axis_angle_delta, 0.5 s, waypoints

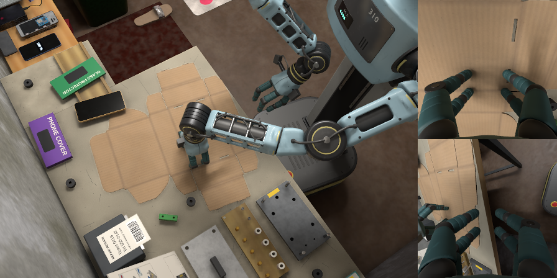R 338 18 55, 56 0 -83, -83 0 -56, 26, tips 19 -21 131, 19 21 131, -19 21 131, -19 -21 131. L 584 85 17, 1 0 -100, 0 100 0, 50, tips 18 33 132, 19 -33 130, -19 -33 131, -19 33 131. Base. Camera 745 471 1114, -18 -35 -92, -93 35 5

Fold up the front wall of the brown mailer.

right position: -0.2 -0.2 -0.1; rotation: 0.34 -0.94 0.07 0.4; thumb: 0.0 0.0 0.0; index: 0.0 0.0 0.0; middle: 0.0 0.0 0.0; ring: 0.0 0.0 0.0
left position: -6.7 -0.5 -0.4; rotation: -0.42 0.91 0.01 0.5; gripper: 5.0; thumb: 0.0 0.0 -0.1; index: 0.0 0.0 0.1; middle: 0.0 0.0 0.1; ring: 0.0 0.0 0.0
base: 0.0 0.0 0.0
